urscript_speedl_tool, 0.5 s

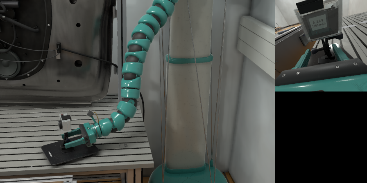R -304 810 1315, -92 17 -34, -35 0 94, 73. Camera 883, 0 40 92, 100 -1 0

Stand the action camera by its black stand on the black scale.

speedl(in_tool([-0.001, 0.002, -0.034, 0.00, 0.00, 0.00]), a=5)
rq_move(55)
